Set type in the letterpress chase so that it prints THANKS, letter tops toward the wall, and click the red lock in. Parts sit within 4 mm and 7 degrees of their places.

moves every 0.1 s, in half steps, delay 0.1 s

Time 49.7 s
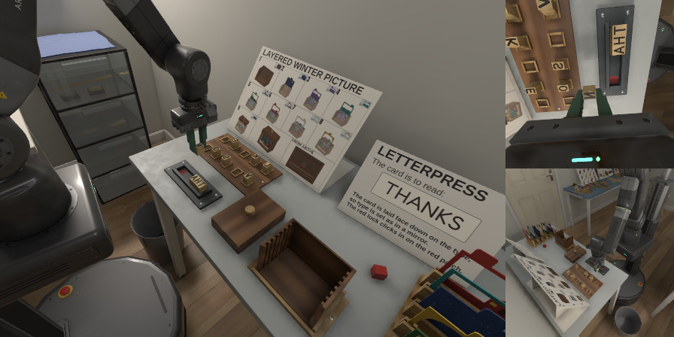C542 R468611391500600500426500433023e432470374

R488502423
R491502445
R494500464
R497500480
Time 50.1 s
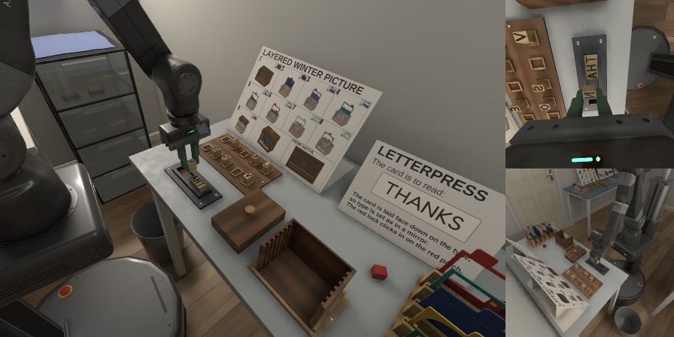C542 R466612376500600500426500433023e433468367

hold
hold
hold
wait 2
R500508498
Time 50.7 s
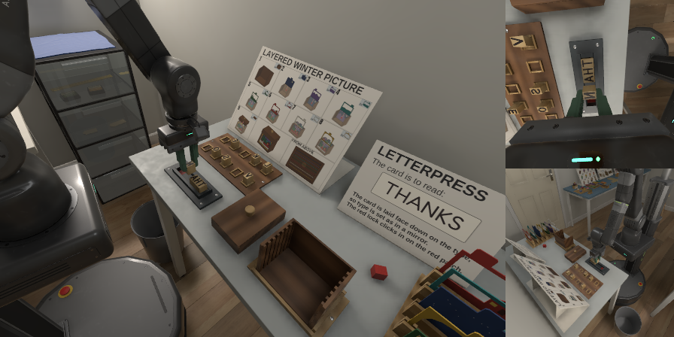C542 R466612374500600500426500433023e433467366

R500520498
R500526498
R498528500
R498524500
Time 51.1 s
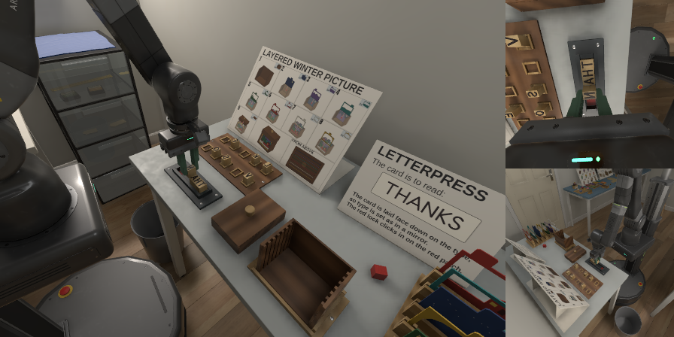C542 R466616374500600500426500433023e436470369

R500518498
R501512496
R501510496
R501506496
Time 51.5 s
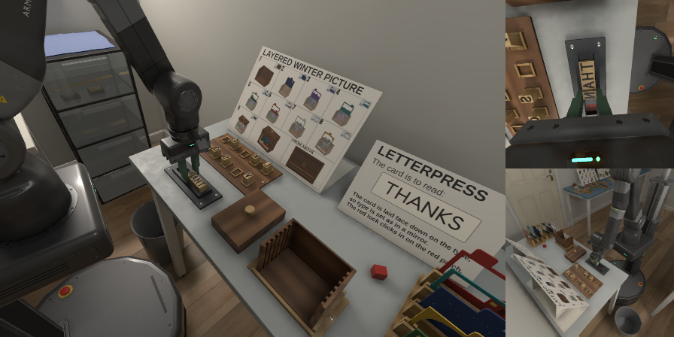C542 R466620374500600500426500433023e440473372

hold
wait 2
R500500500500500500518
hold
hold
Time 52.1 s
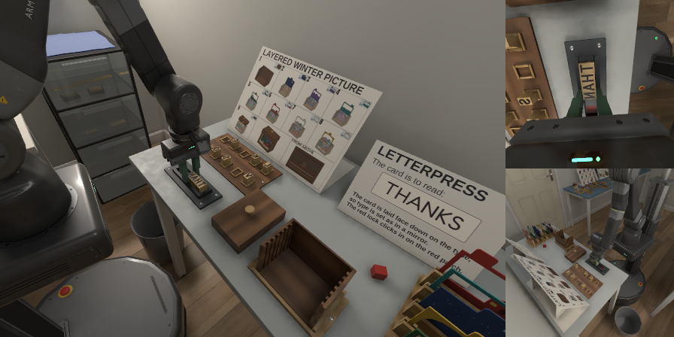C542 R467621374500600500426500433023e441474372

R498500498
hold
hold
R500490500
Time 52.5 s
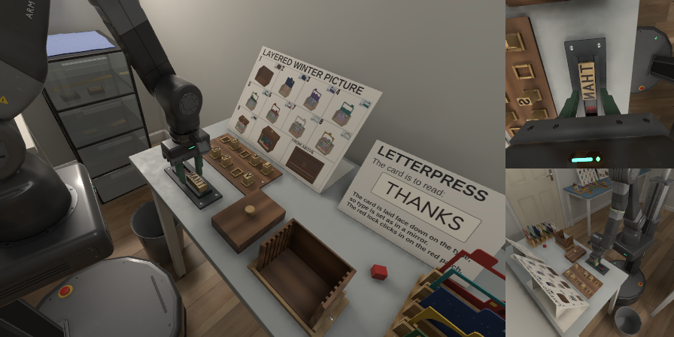C542 R466621374500600500426500433041e441474372

R500478500
R513468506
R538464520
R564474534
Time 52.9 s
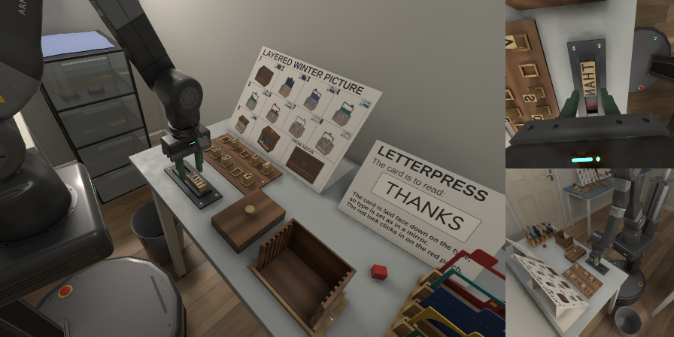C542 R468617374500600500426500433041e438471370

R582490545
R591502550
R593504550
R591504548
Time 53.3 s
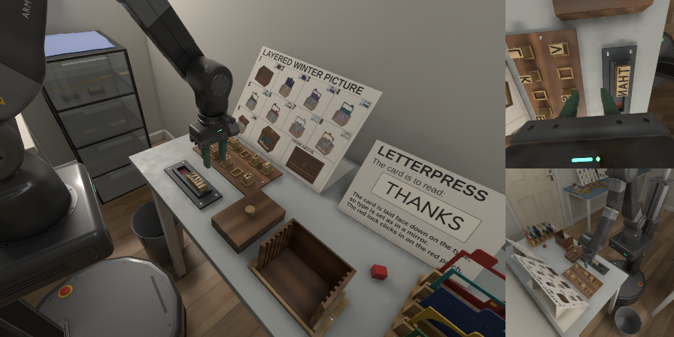C542 R485614384500600500426500433041e443474370

R587502547
R575502540
R560502533
R542500524
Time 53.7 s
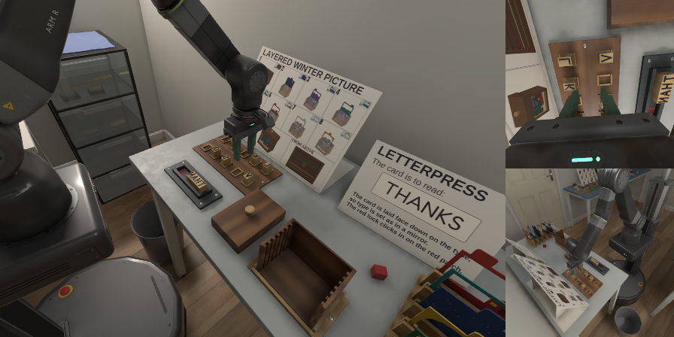C542 R504615394500600500426500433041e452482374

R527500516
R515500508
hold
hold
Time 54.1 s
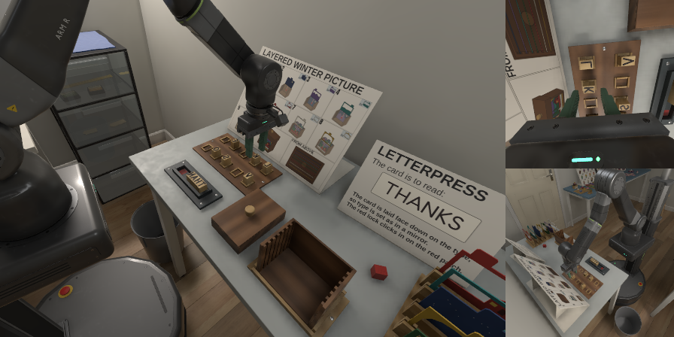C542 R511616398500600500426500433041e456485376

hold
R498498500
hold
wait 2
R500512498
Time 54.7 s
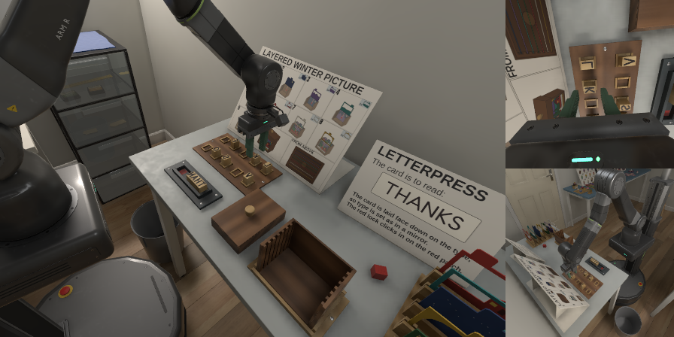C542 R511616398500600500426500433041e456485376

R498526498
R498528500
R498520500
R500510498
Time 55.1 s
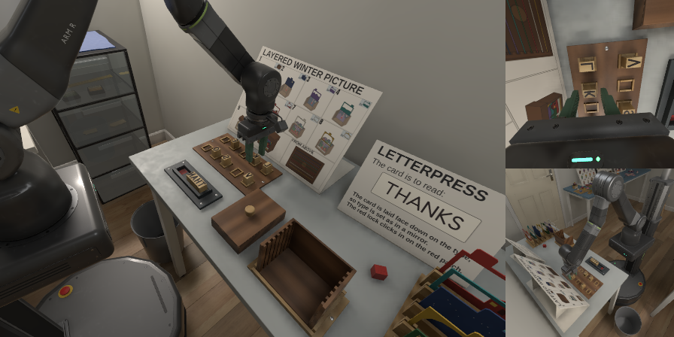C542 R511621398500600500426500433041e458488378

R500502498
hold
hold
R498498500500500500460
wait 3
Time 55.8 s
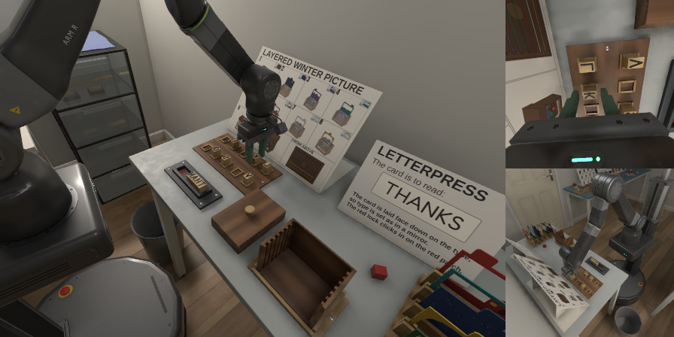C542 R511621398500600500426500433041e458489378

hold
hold
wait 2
R498490498
R498476498
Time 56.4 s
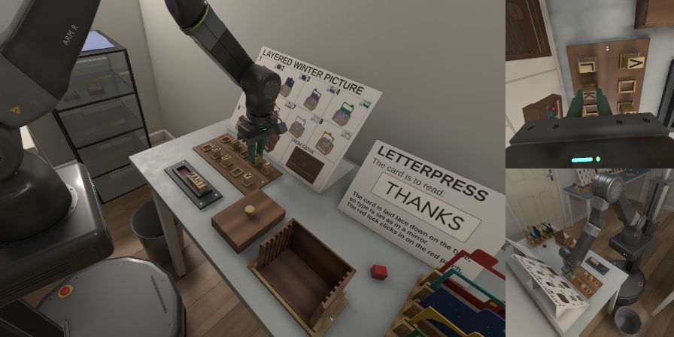C542 R511621398500600500426500433023e458489378

R487460492
R465448483
R437454472
R413478461
